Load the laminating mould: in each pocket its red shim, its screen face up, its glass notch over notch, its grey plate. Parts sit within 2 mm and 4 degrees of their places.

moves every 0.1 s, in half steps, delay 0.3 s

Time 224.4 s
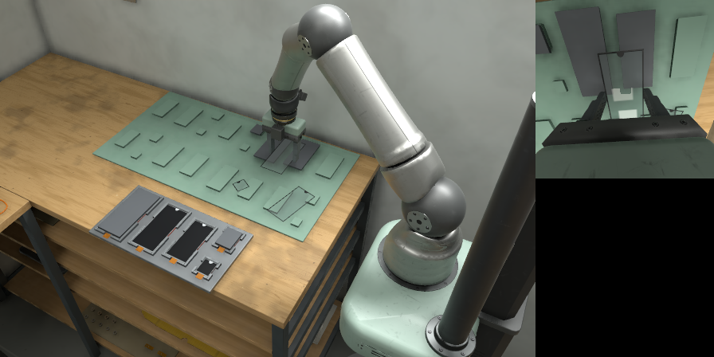C544 R505732522500600500587500451067e524607465

R402500424
R402498424
R401500426
R402502427
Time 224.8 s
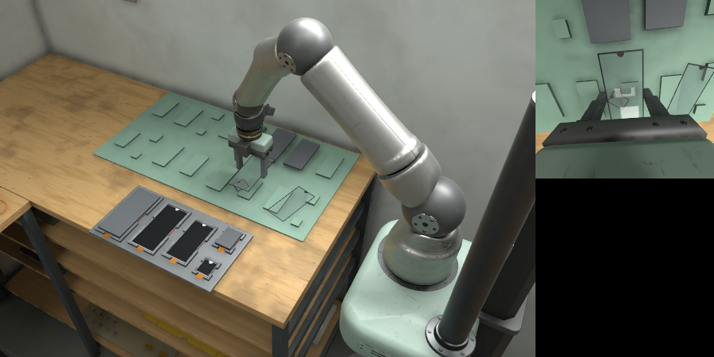C544 R483732506500600500587500451067e515608453

R402500427
R403500425
R402500427
R402500427
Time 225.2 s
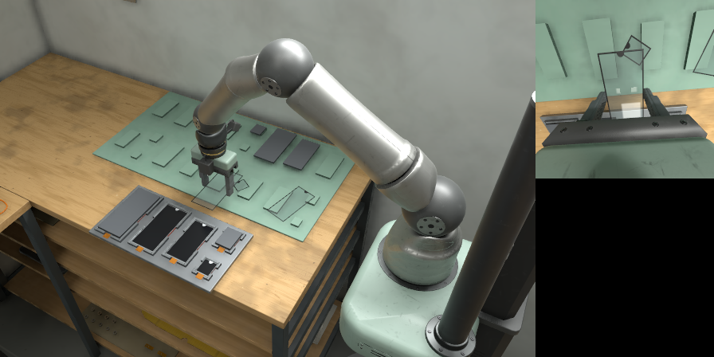C544 R458732487500600500587500451067e504613439

R405500430
R425508443
R449516461
R471516479
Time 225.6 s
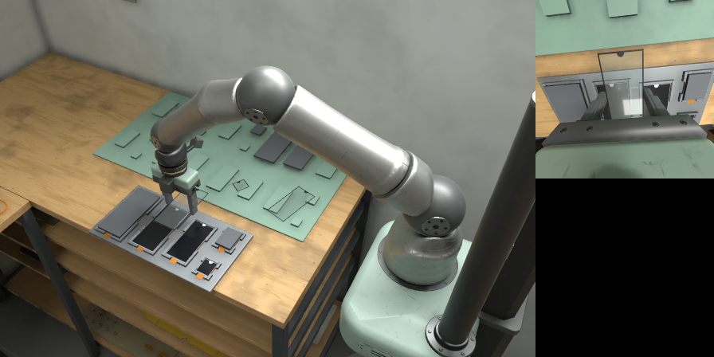C544 R438732473500600500587500451067e498618431

R486512491
R495506496
R498502499
hold
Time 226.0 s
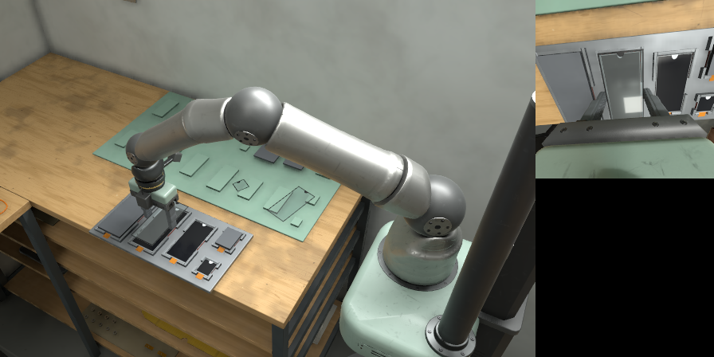C544 R428735465500600500587500451067e492626426

hold
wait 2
R500512500
R500524500
R500524500
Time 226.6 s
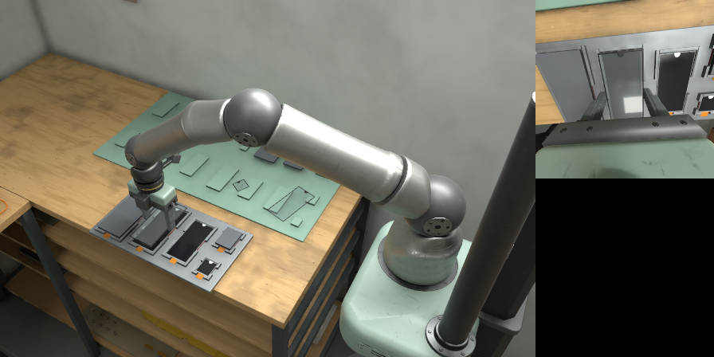C544 R428736465500600500587500451067e492626426

R500514500
hold
R502504501500500500510
R502504501500500500507
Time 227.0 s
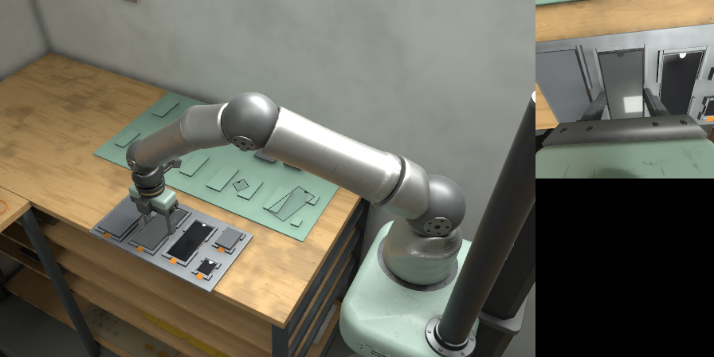C544 R428740465500600500587500451067e491629427

hold
R500500500
hold
hold
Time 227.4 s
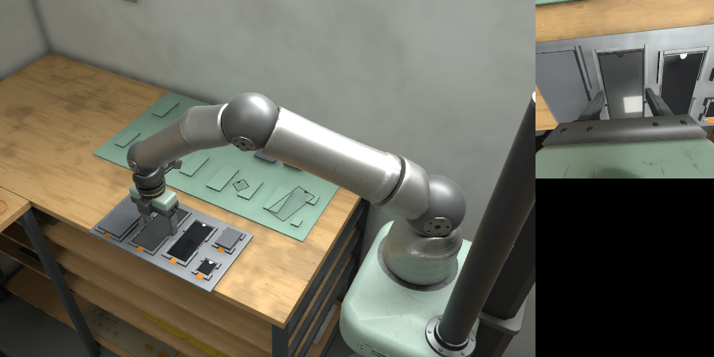C544 R428740465500600500587500451074e491629427

R502484501
R506470508
R527462530
R549466554
R565478572
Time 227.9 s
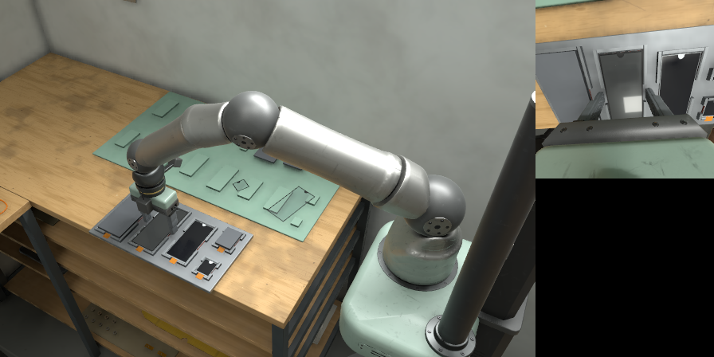C544 R429737466500600500587500451074e492627427

R573492581
R579498586
R579498586500500500503e523482545
R578498585
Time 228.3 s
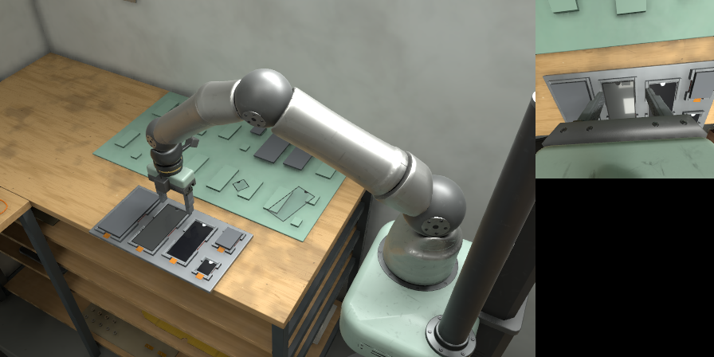C544 R440732478499600500587500451074e497620432

R576498586
R581500587
R579500586
R578498585
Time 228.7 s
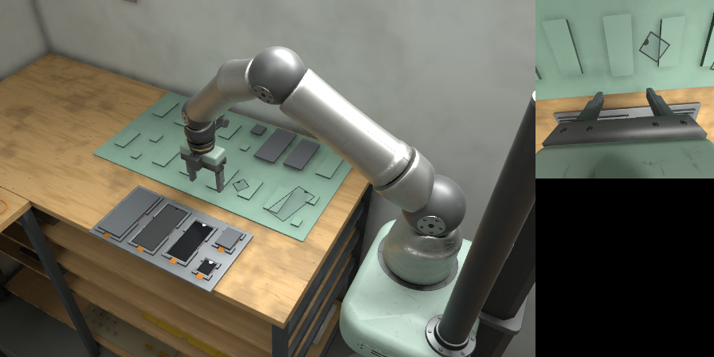C544 R458732497499600500587500451077e502616443

R578498588
R578498588
R578498585
R578498585
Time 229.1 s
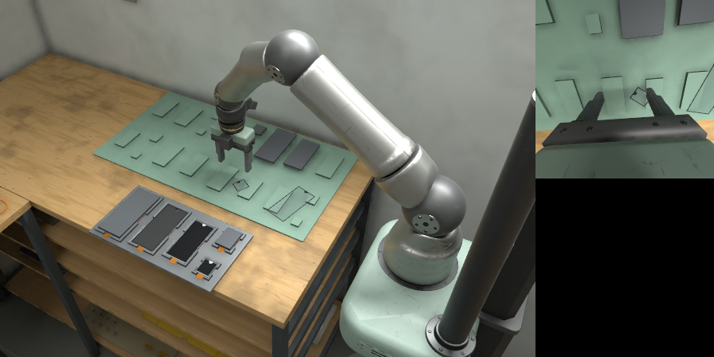C544 R475732517499600500587500451077e509615455

R573498581
R560500565
R544500547
R525500529
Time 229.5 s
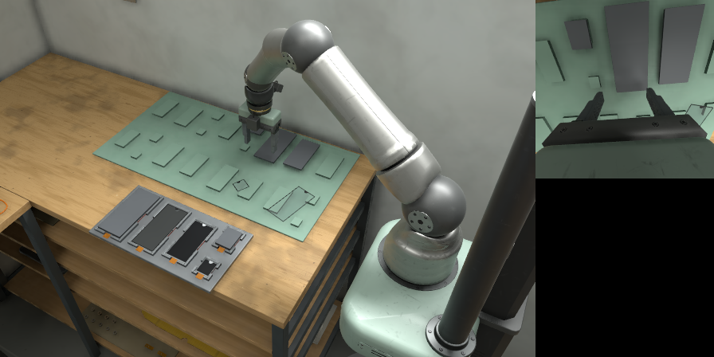C544 R495731538500600499587500451077e519617471

R511500515
R503500505
R502500501
hold
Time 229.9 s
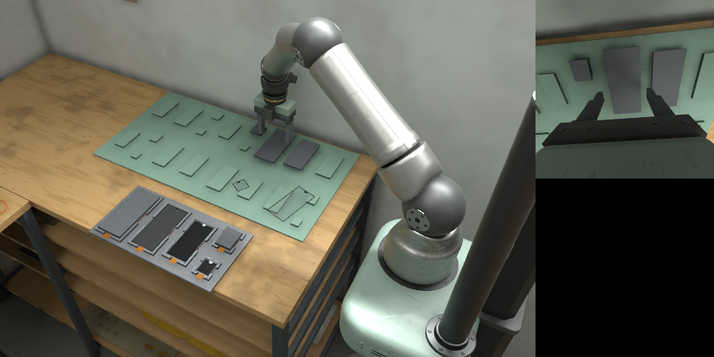C544 R502731545499600500587500451077e522619475

hold
R500518500501500498500
R500536500
R498536499
R500528500
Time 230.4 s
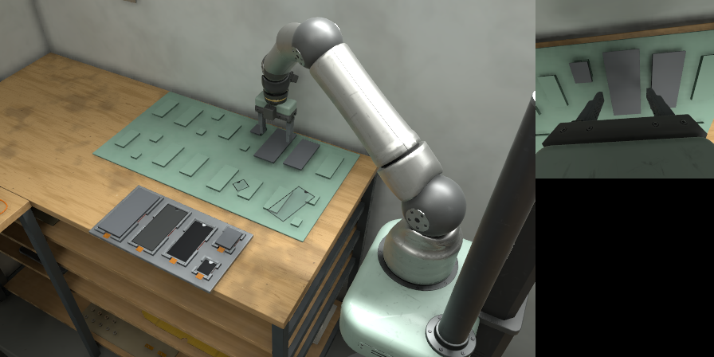C544 R502731545500600500587500451077e522619476

R500520500
R500512500
R500506500
hold
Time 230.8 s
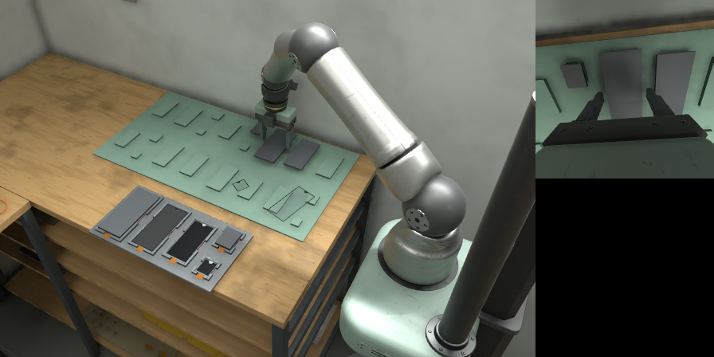C544 R502739545500600500587500451077e520623478

R500500500
R501500498500500500484
hold
R500500500
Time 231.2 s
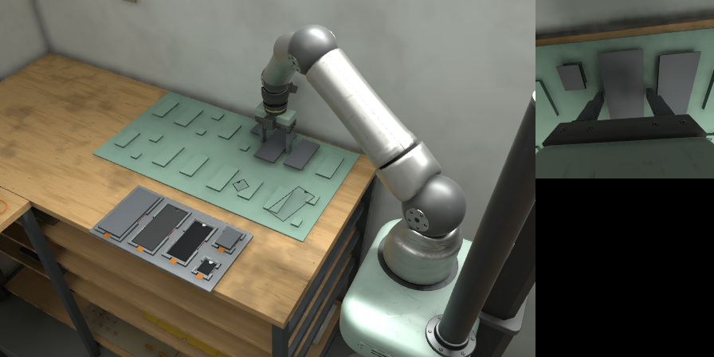C544 R502740545500600500587500451077e520624478

hold
hold
R500500500500500500490
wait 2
R497484497
R492470491
R471464469
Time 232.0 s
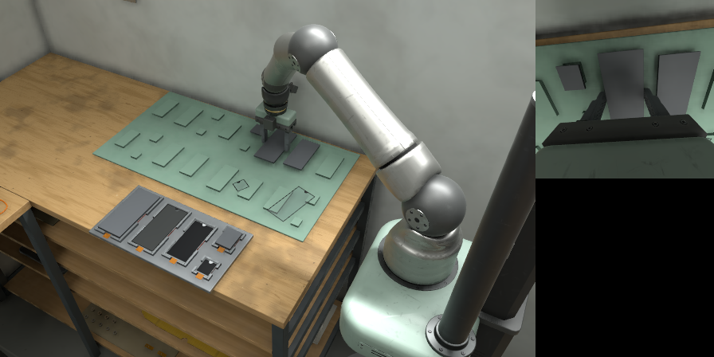C544 R502740545500600500587500451067e520623478

R449468445
R433480427
R425494418
R421500414
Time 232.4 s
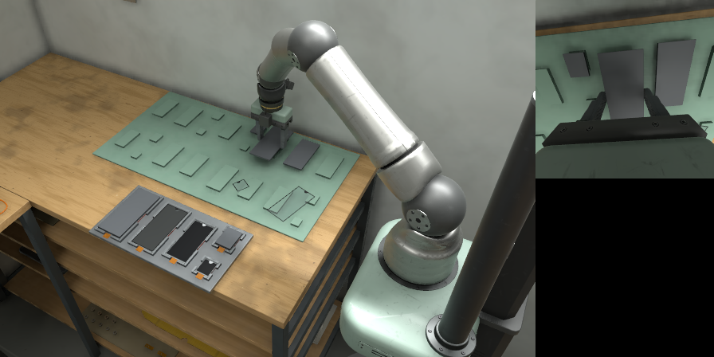C544 R496733539500600500587500451067e519618471

R421500414
R421498414
R421500414
R421500414
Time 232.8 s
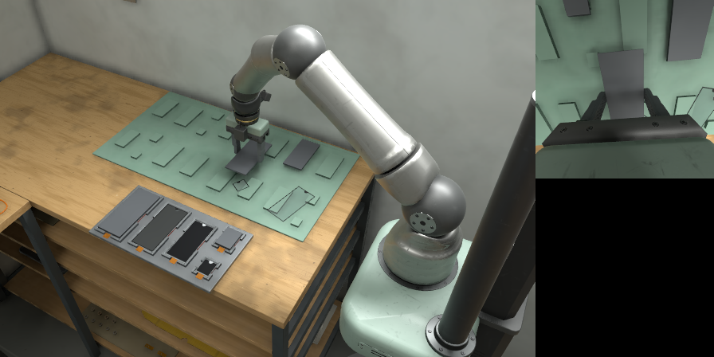C544 R481732522500600500587500451067e513615462

R421500414
R421500414
R422500415
R421500414
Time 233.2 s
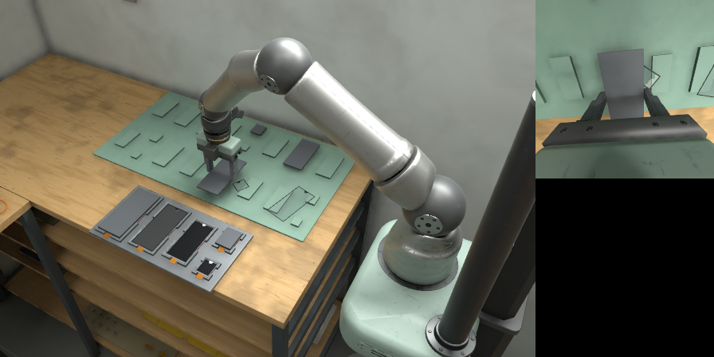C544 R463732503500600500587500451067e506615449

R421500414
R422500415
R427500419
R443504434
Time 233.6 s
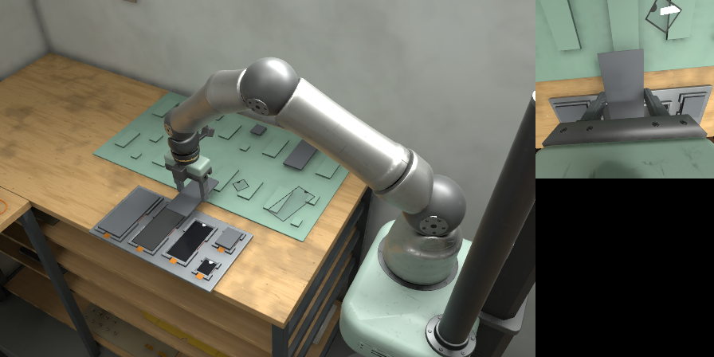C544 R445732483500600500587500451067e499618437

R457510454
R476510475
R489508488
hold
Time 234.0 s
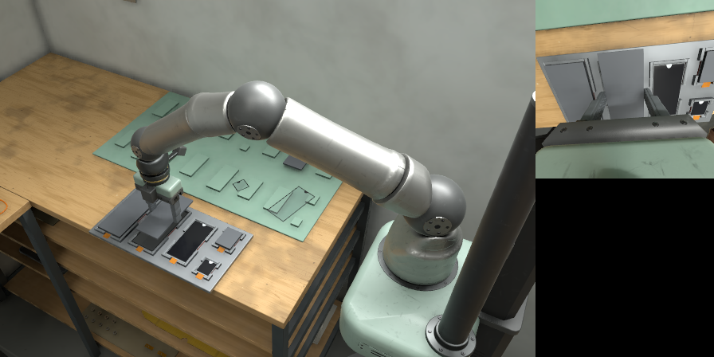C544 R430733467500600500587500451067e494623427

R498502499
hold
hold
hold
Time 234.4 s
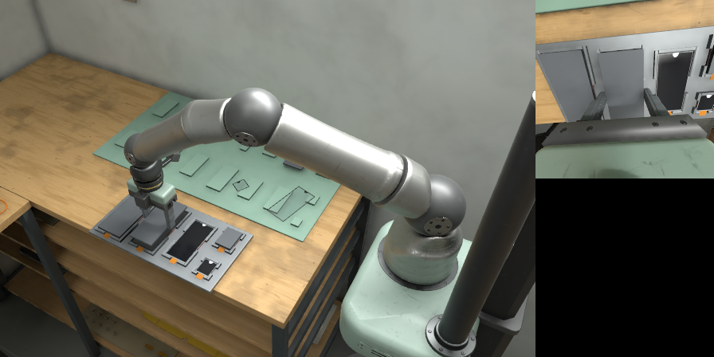C544 R428735465500600500587500451067e492626426

R500512500
R501524498501502498500
R501522498
R500512500
hold
R500502500500498500510
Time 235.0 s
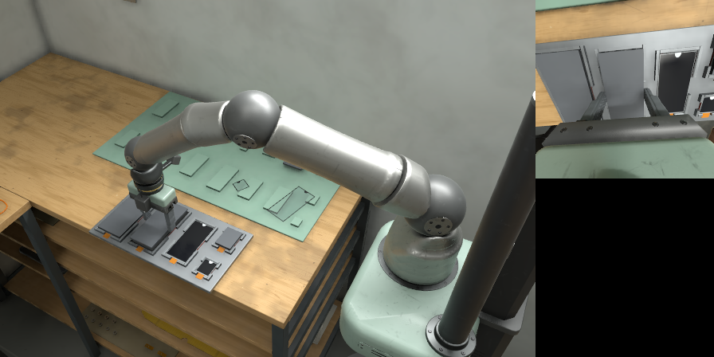C544 R428738465501600500587500450067e491628426

R500500500500500500507
hold
R500500500
hold
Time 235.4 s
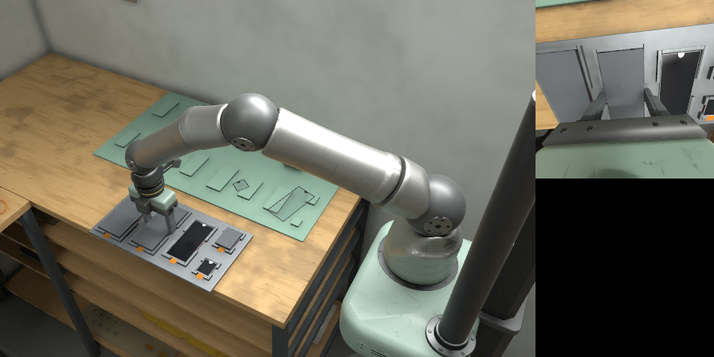C544 R428739465501600501587500450075e491629426

hold
R503486500
R513470503
R545466511500502500500
R577472520500504500500
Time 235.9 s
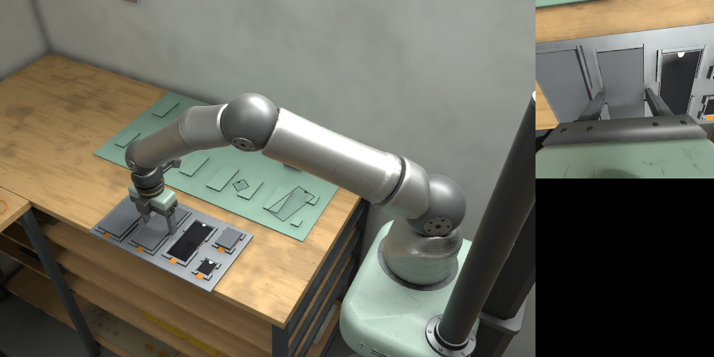C544 R428739465501600501587500450074e491629426

R601484526500508500500
R612494528500510500497
R615498530500510500500e542450512
R616498529500510500500
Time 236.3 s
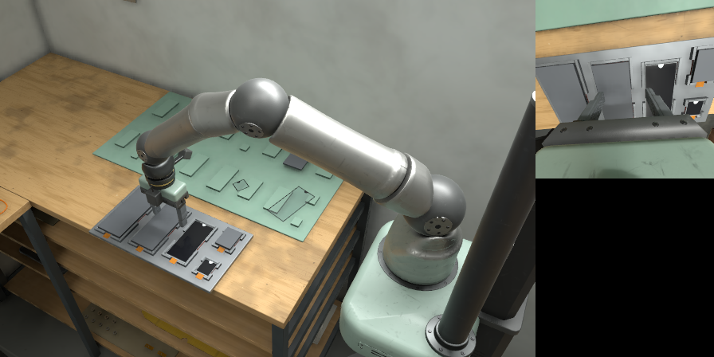C544 R437733467500600501586500449074e496619426

R615498527498510499500
R615498530498510499500
R615500530500512500500
R616500529501512498500
